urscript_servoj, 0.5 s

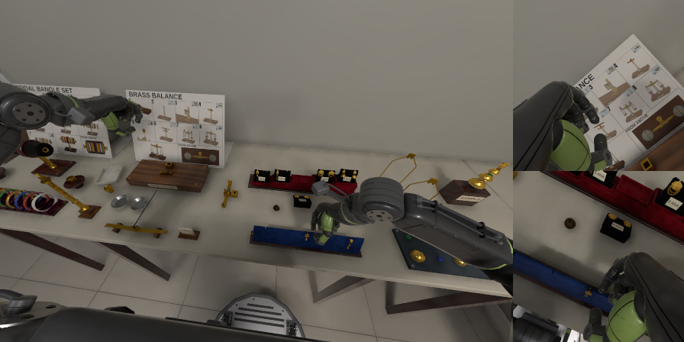R joints 50 54 -58 136 65 -89 82, 315 -130 78, -42 27 -86, 90 -1 -44, 12, tips 17 28 107, 18 66 108, 6 44 74, -10 41 66, -22 39 60. L joints 19 80 2 109 78 -55 11, 502 412 270, 37 -7 -93, -91 17 -37, 6, tips 18 -32 106, 18 -63 108, 6 -43 74, -10 -40 66, -22 -40 59. Torso joints 444. Base. Camera 101 10 553, 68 8 -73, 11 -99 0
servoj([0.8778, 0.9393, -1.0160, 2.3740, 1.1371, -1.5559, 1.4255]) # right
rq_move(223) # right
set_thumb([0.017, 0.028, 0.107]) # right
set_index([0.018, 0.066, 0.108]) # right
set_middle([0.006, 0.044, 0.074]) # right
set_ring([-0.010, 0.041, 0.066]) # right
set_little([-0.022, 0.039, 0.060]) # right
servoj([0.3394, 1.3974, 0.0304, 1.9051, 1.3564, -0.9600, 0.1917]) # left
rq_move(239) # left
set_thumb([0.018, -0.032, 0.106]) # left
set_index([0.018, -0.063, 0.108]) # left
set_middle([0.006, -0.043, 0.074]) # left
set_ring([-0.010, -0.040, 0.066]) # left
set_little([-0.022, -0.040, 0.059]) # left
set_torso([0.444])
set_base([0.000, 0.000, 0.0000])

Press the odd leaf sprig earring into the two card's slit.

servoj([0.8666, 0.9431, -1.0249, 2.3811, 1.1222, -1.5534, 1.4243]) # right
set_index([0.017, 0.065, 0.108]) # right
set_little([-0.021, 0.039, 0.060]) # right
servoj([0.3402, 1.3973, 0.0294, 1.9047, 1.3561, -0.9602, 0.1916]) # left
set_thumb([0.017, -0.032, 0.106]) # left
set_index([0.018, -0.062, 0.108]) # left
set_middle([0.006, -0.043, 0.073]) # left
set_ring([-0.010, -0.040, 0.065]) # left
set_little([-0.021, -0.039, 0.058]) # left
